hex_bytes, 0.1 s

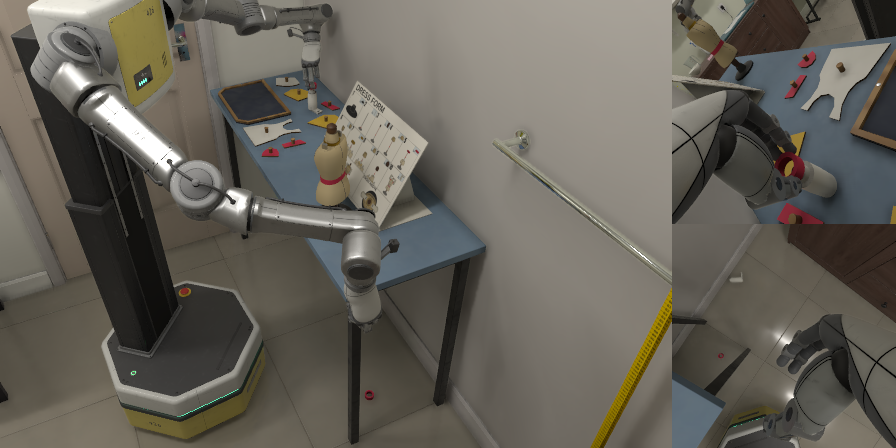R 36 986 906, -25 67 70, 32 74 -60, 59, tips 13 14 134, 26 88 136, 7 89 135, -11 43 71. L -108 1004 2033, 9 100 -4, 6 4 100, 26, tips 15 -27 134, 25 -68 137, 6 -71 134, -11 -47 60. Base. Camera 1916, -1 64 77, 100 1 0

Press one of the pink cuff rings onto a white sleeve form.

8008008008008008006F48008008008008008008008008008008008008037F682A800800800E2C800800800800800800800800800800800800800800800
